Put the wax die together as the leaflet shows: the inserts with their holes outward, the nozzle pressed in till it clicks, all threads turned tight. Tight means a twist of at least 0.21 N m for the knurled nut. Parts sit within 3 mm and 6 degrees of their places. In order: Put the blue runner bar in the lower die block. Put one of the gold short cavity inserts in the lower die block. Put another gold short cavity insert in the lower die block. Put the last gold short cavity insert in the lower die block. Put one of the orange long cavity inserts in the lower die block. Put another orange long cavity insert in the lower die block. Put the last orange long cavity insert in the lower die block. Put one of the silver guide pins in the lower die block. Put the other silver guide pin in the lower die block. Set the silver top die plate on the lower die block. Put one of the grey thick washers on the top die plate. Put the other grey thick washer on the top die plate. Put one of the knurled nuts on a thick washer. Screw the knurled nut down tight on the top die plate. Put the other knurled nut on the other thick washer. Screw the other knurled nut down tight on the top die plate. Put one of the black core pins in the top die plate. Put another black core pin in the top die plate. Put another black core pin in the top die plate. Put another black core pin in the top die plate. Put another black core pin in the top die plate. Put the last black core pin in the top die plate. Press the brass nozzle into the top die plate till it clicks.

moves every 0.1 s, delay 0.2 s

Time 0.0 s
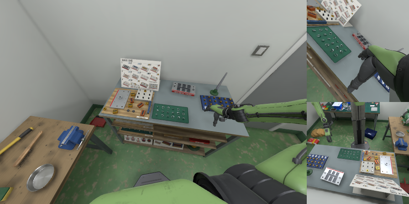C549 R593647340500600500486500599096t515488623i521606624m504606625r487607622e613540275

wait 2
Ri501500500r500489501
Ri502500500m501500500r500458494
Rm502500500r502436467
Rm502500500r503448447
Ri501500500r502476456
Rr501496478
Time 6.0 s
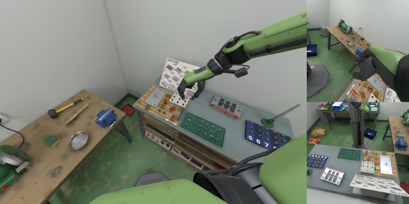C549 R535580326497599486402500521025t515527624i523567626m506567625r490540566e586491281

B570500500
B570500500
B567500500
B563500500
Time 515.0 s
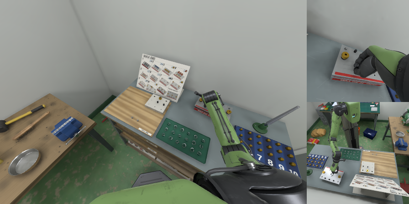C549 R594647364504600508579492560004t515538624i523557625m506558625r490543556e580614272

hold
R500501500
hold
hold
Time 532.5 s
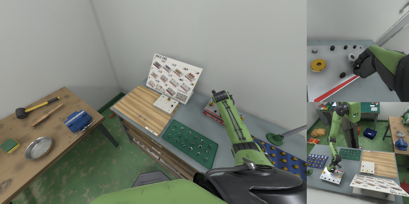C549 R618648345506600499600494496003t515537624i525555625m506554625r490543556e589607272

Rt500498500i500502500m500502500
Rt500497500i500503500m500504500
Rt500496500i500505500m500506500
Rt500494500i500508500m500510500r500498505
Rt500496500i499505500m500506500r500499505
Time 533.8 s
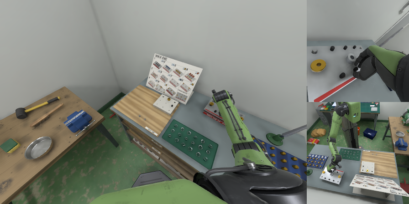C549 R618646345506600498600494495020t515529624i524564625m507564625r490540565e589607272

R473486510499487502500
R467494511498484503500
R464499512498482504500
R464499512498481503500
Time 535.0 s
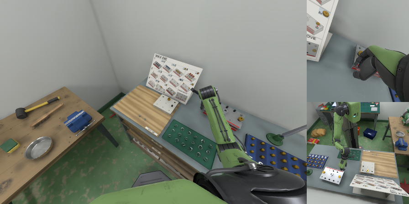C549 R580639357499600495579503561020t515529624i524564625m507564625r490540566e575616275

R458496512502482502500
R457496512503482502500
R457496513503481502500
R457497513503481501500
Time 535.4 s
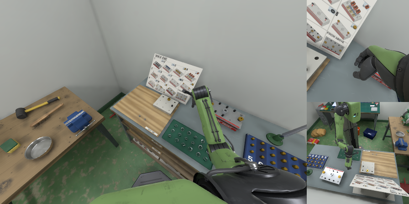C549 R564638362497600498560503580020t515529624i524564625m507564625r490540566e565619277

R458500513503481501500
R459505512502482501500
R462511511501482500500
R466516509501483499500
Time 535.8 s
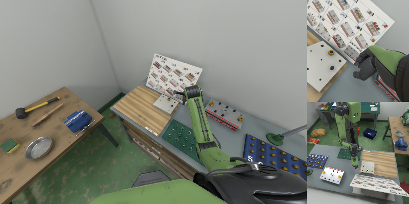C549 R547638367497600501537501593020t515529624i524564625m507564625r490540566e554622279

R471519507501485498500
R477519504500487498500
R484516502500490498500
R489512501500494499500
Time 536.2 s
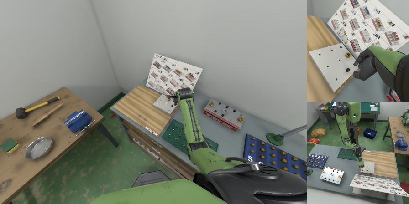C549 R536645370499600501516500599020t515529624i524564625m507564625r490540566e545624279

R494506501500497500500
R497502500
hold
hold
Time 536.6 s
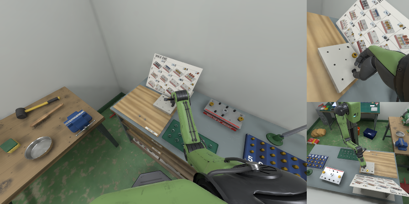C549 R533648371500600500510500600020t515529624i524564625m507564625r490540566e543624278

R501505501t500499500i500501500m500501500
R502510501
R502512501
R501510501
R500506500
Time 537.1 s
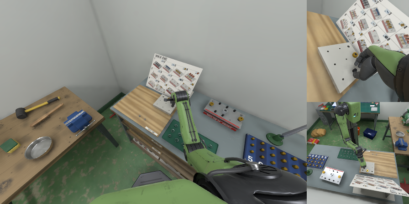C549 R533650371500600500510500599021t514529624i524565625m507565625r490540566e543625277

hold
hold
hold
R500500500t501505500i500495500m500495500
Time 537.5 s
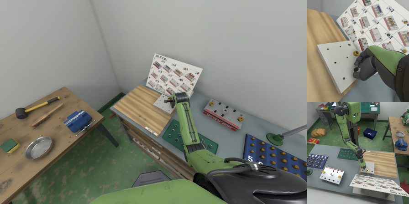C549 R533653371500600500510500599021t514528624i524565625m507565625r490540566e543625277

hold
Ri500494500m500495500
Rt500504500i500494500m500495500
Rt500503500i500494500m500495500
Rt500503500i500494500m500495500
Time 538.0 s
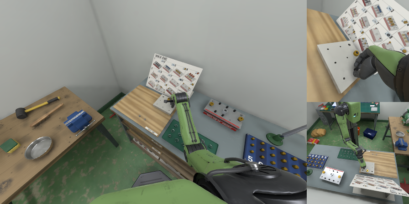C549 R533653371500600500510500599011t515533624i524560626m507560625r490540566e543625277

Rt500499500i500494500m500499500
Rt500505499i499497499m499498499
Rt501511496i498496497m499496497r500500497
Rt502514495m499495497
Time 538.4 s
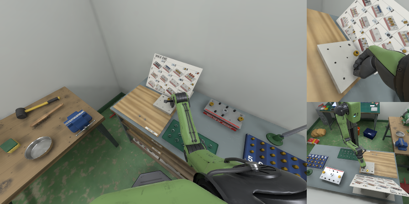C549 R533653371500600500510500599007t515533625i524554627m507557626r490540566e543625277

Rt501510497m500496498r500500497
Ri499494498m500495498r500500497
Rr500500497
hold
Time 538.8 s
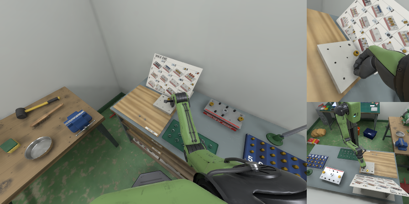C549 R533653371500600500510500599004t515536624i523556625m506556625r490540563e543625277

Rt500509497r500500497
R500495500
R500486500
R500476501500501500500r500501498
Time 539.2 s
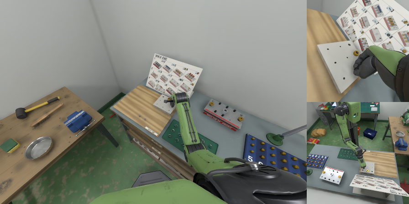C549 R533653371500600500510500599004t515536624i524555625m506556625r490540559e543625277

R501467502500502500500
R507466507500504500500t501510497
R517470516500507500500r500501499
R524480522499509500500m500494498
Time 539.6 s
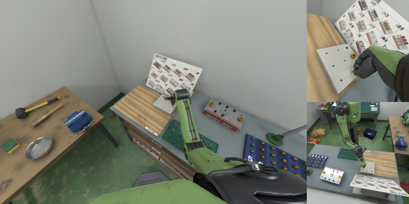C549 R533642372500600501512499599004t515536624i524555625m506556625r490541557e544622282

R525490523499509500500t501511497i499494498r499501499
R522498519500507500500
R517500514501505500500r500501499
R510500508501503500500i498494498
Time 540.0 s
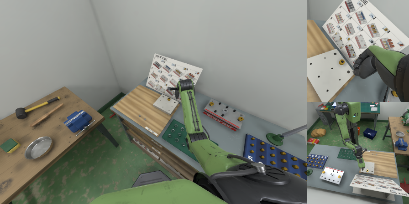C549 R542635380500600499524501597004t515536624i524554625m506556625r490542556e548616290

R505500503t500512496m500493497
hold
R500500500500500500500
Ri498493498
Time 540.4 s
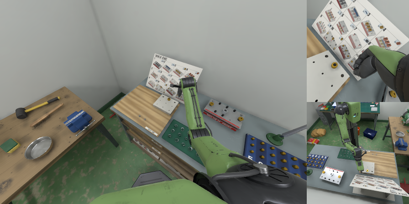C549 R546635383500600500527500596004t515536624i524554625m507556626r490543555e550615291

Rt501513495i498493497m499493496 B500500497
B500500487
B500500471
R502500499 B500500455
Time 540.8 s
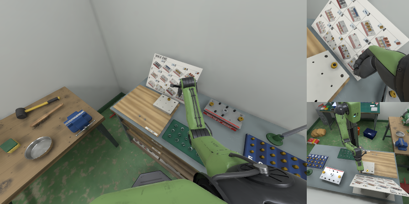C549 R546635383500600500527500596003t515536624i524554625m506556625r490543555e550615291

B500500443
B500500433
R500500499 B500500426
R500500499500500500500 B500500422
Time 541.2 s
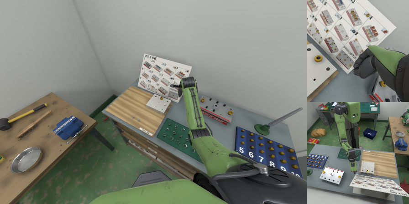C549 R547635383500600500527500596003t515537624i524554625m506556625r490543555e552615290

B500500423
B500500426
R500499500 B500500432
B500500441
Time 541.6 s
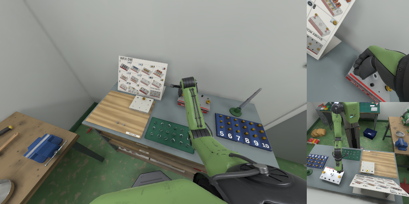C549 R547636382500600500528500596003t515537624i524554625m506556625r490543555e552615290

B500500453
R499500500 B500500467
Rt500512496 B500500482
R499500501
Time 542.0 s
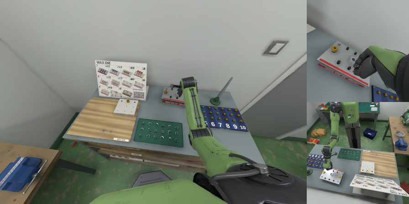C549 R546635383500600500528500596003t515537624i524554625m506556625r490543555e550615291

R498500501
hold
hold
hold
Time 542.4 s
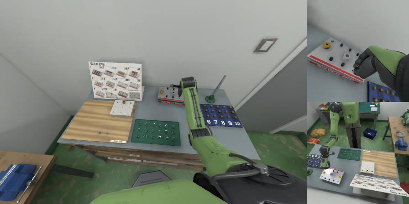C549 R546635383500600500527500596003t515537624i523554625m506556625r490543555e549615291

R507499505502502500500
R513499509503505500500
R514499509504505501500
R509499506504503501500
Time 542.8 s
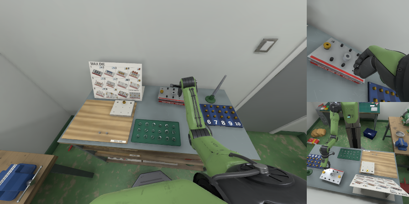C549 R548635384500600502529498596003t515537624i523554625m506556625r490543555e551615292

R504499502503501500500
R501500500
hold
hold
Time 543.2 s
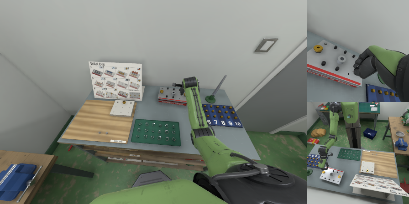C549 R551635386499600506533494594003t515536624i523554625m506556625r490543555e552615291

hold
hold
R497509501498498500500
R495517502497496499500
R495518502
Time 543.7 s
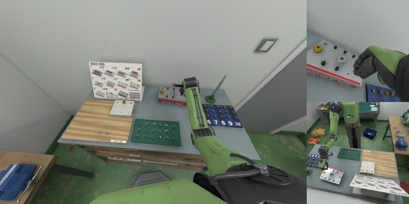C549 R551636386500600506532495595003t515537624i523554625m506556625r490543555e552615292

R498512501499498500500
R500506500
hold
R500500500500500500500
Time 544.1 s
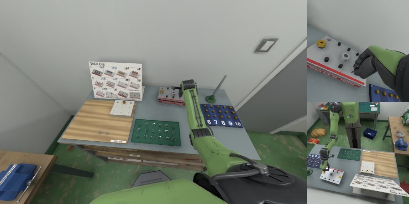C549 R550642387500600503529497596003t515536624i523554625m506556625r490543555e551615291

hold
hold
R500501500
R499502500500499499500
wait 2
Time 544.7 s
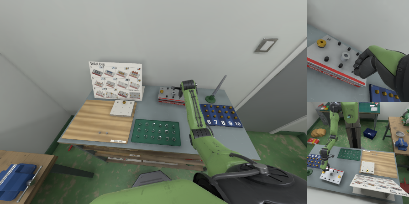C549 R550642387501600503528497596003t515536624i523554625m506556625r490543555e551615291

R500501500501500500500
R500502500
R500502500
R500502500
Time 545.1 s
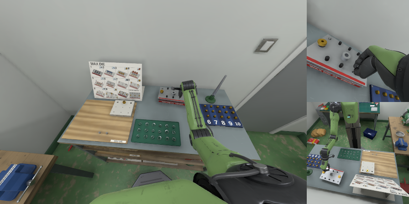C549 R549643387501600504527496596003t515536624i523554625m506556625r490543555e551615291

hold
hold
hold
hold
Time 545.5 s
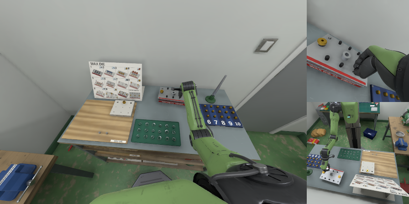C549 R549644387501600504528496596003t515536624i523554625m506556625r490543555e551616291

R500502500
R501504500
hold
R500502500
R500502500
R500504500
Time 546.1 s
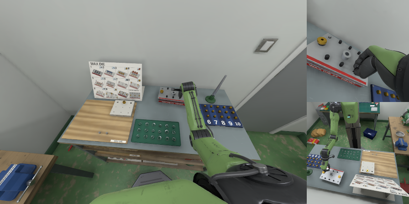C549 R550645387501600504528496596003t515537624i523554625m506556625r490543555e551616290

R500503500
R500502500
R500503500
R500505500
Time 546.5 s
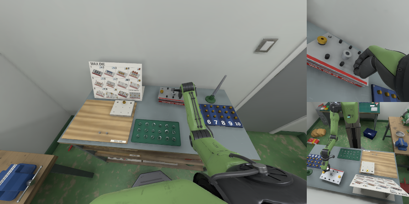C549 R550646387501600504527496596003t515536624i523554625m506556625r490543555e551616290

R500507499
R500508499499499500500
R500505500
hold
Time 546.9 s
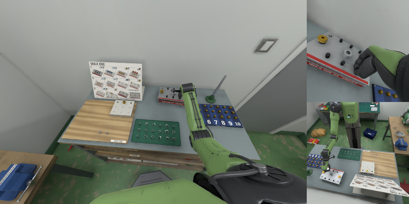C549 R550648387501600504527496596003t515536624i524554625m506556625r490543555e551616290

Rt499510497i499495499
hold
Rt499508498i499496499m500495498
Rt500503499i500499499m500498499
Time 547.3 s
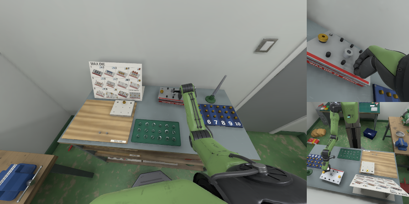C549 R550648387501600503527496596004t515536624i524554626m506556625r490543555e550616290

Rt500499500i500501500m500501500
Rt500498500i500502500m500502500
Rt500497500i500503500m500504500
Rt500496500i500504500m500505500
Rt500495500i500509499m500506500r500498504
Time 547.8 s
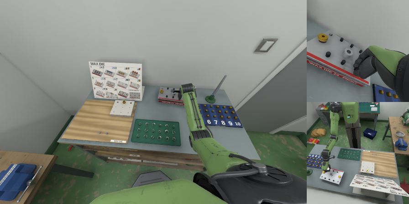C549 R550648387501600503527497596008t515534624i524557626m506558625r490543555e550616290

Rt500494500i500507500r500497506
Rt501495500i500504500r500497507
Rt501496500r500499506
Rr500500505
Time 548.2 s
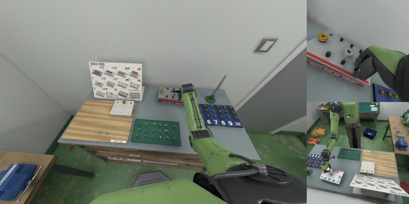C549 R550648387501600503527497596021t515528624i524564625m506564625r490540561e550616290

Rt500499501
Rt500501500
hold
Rt500502500
hold
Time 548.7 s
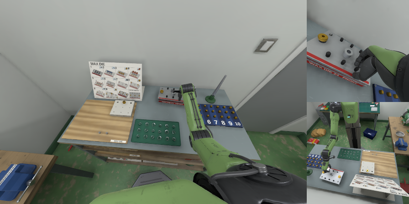C549 R550648387501600503527497596022t515527624i524564625m506564625r490540566e550616290

Rt500502500
R500496500
R500488500
R493481499500499500500
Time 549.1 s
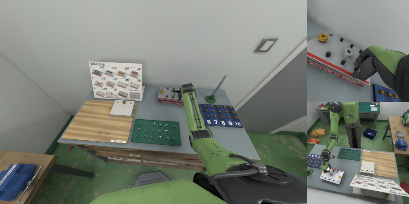C549 R550648387501600503527497596020t516529624i524564625m506564625r490540566e550616290

R482479496499496500500
R468484493498491500500
R456491491497487500500
R453497490497485500500
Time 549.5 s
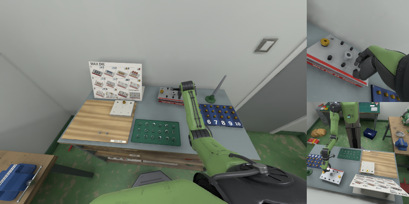C549 R545641386501600503523497597020t516529624i524564625m506564625r490540566e547616291

R457498491499486500500
R467499492500489500500
R476499494500492500500
R485500496500495500500
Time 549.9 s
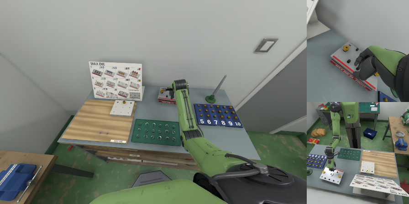C549 R528640382501600500504500600020t516529624i524564625m506564625r490540566e538618290

R492500499
hold
hold
hold
